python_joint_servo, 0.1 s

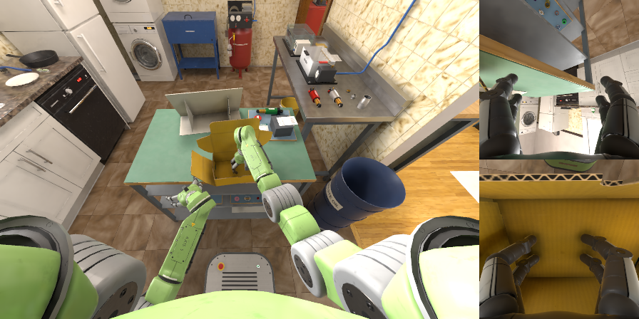R joints -20 17 42 36 142 115 62, 566 -21 827, 1 0 -100, -16 99 0, 68, tips 18 -42 147, 18 42 146, -18 43 147, -18 -43 146. L joints -19 -47 47 99 -16 -92 3, 418 259 870, 53 53 -67, -71 71 0, 126, tips 18 73 146, 18 -73 146, -18 -72 146, -18 73 146. Torso joints 722. Base. Head 0 54. Camera 99 1 1559, 58 0 -81, 0 -100 0
right.servo_j([-0.346, 0.295, 0.726, 0.625, 2.475, 2.013, 1.084])
right.gripper.move(0.068)
right.move_thumb(0.018, -0.042, 0.147)
right.move_index(0.018, 0.042, 0.146)
right.move_middle(-0.018, 0.043, 0.147)
right.move_ring(-0.018, -0.043, 0.146)
left.servo_j([-0.330, -0.821, 0.819, 1.730, -0.273, -1.613, 0.048])
left.gripper.move(0.126)
left.move_thumb(0.018, 0.073, 0.146)
left.move_index(0.018, -0.073, 0.146)
left.move_middle(-0.018, -0.072, 0.146)
left.move_ring(-0.018, 0.073, 0.146)
torso.move(0.722)
base.move(0.000, 0.000, 0.000)
head.move(0.001, 0.949)

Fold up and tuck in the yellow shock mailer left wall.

right.servo_j([-0.345, 0.312, 0.685, 0.608, 2.495, 1.980, 1.098])
right.gripper.move(0.072)
right.move_index(0.018, 0.045, 0.148)
right.move_middle(-0.018, 0.042, 0.147)
right.move_ring(-0.018, -0.040, 0.148)
left.servo_j([-0.337, -0.829, 0.871, 1.761, -0.199, -1.666, -0.022])
left.move_middle(-0.018, -0.075, 0.146)
torso.move(0.721)
base.move(0.000, 0.000, -0.001)
